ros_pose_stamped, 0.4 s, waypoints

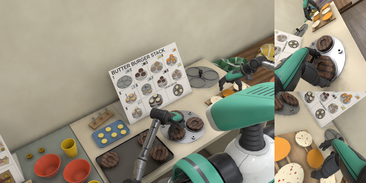R 528 -373 46, 0 -1 -100, 82 57 -1, 80, tips 15 -1 124, 24 94 126, 6 94 125, -10 40 66, -22 39 60. L 458 24 25, 0 0 -100, -42 91 0, 78, tips 15 2 125, 24 -91 126, 6 -90 125, -10 -42 56, -22 -42 50. Base. Camera -290 501 1038, 71 -29 -64, -46 -88 -11
right_pose: {position: {x: 0.5284, y: -0.3731, z: 0.0464}, orientation: {x: 0.465, y: 0.886, z: -0.004, w: 0.002}}
right_gripper: {position: 0.0799}
right_thumb: {thumb_x: 0.0149, thumb_y: -0.0007, thumb_z: 0.1242}
right_index: {index_x: 0.0238, index_y: 0.0944, index_z: 0.1257}
right_middle: {middle_x: 0.0058, middle_y: 0.0942, middle_z: 0.1253}
right_ring: {ring_x: -0.0097, ring_y: 0.0402, ring_z: 0.0662}
right_little: {little_x: -0.0216, little_y: 0.0388, little_z: 0.0596}
left_pose: {position: {x: 0.4580, y: 0.0239, z: 0.0247}, orientation: {x: -0.214, y: 0.977, z: -0.002, w: 0.000}}
left_gripper: {position: 0.0779}
left_thumb: {thumb_x: 0.0152, thumb_y: 0.0022, thumb_z: 0.1248}
left_index: {index_x: 0.0237, index_y: -0.0912, index_z: 0.1261}
left_middle: {middle_x: 0.0063, middle_y: -0.0902, middle_z: 0.1254}
left_ring: {ring_x: -0.0104, ring_y: -0.0425, ring_z: 0.0557}
left_little: {little_x: -0.0220, little_y: -0.0420, little_z: 0.0505}
base: {forward: 0.0000, left: 0.0000, turn_left: 0.000}

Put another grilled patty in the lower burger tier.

right_pose: {position: {x: 0.5278, y: -0.3729, z: 0.0464}, orientation: {x: 0.465, y: 0.885, z: -0.001, w: -0.002}}
right_gripper: {position: 0.0801}
right_thumb: {thumb_x: 0.0151, thumb_y: -0.0005, thumb_z: 0.1243}
right_index: {index_x: 0.0235, index_y: 0.0946, index_z: 0.1256}
right_middle: {middle_x: 0.0058, middle_y: 0.0944, middle_z: 0.1253}
right_ring: {ring_x: -0.0098, ring_y: 0.0405, ring_z: 0.0664}
right_little: {little_x: -0.0208, little_y: 0.0391, little_z: 0.0593}
left_pose: {position: {x: 0.4575, y: 0.0239, z: 0.0319}, orientation: {x: -0.215, y: 0.977, z: 0.000, w: 0.000}}
left_gripper: {position: 0.0911}
left_thumb: {thumb_x: 0.0152, thumb_y: 0.0093, thumb_z: 0.1238}
left_index: {index_x: 0.0237, index_y: -0.0985, index_z: 0.1263}
left_middle: {middle_x: 0.0063, middle_y: -0.1018, middle_z: 0.1255}
left_ring: {ring_x: -0.0104, ring_y: -0.0425, ring_z: 0.0587}
left_little: {little_x: -0.0220, little_y: -0.0410, little_z: 0.0535}
base: {forward: -0.0001, left: 0.0002, turn_left: 0.000}
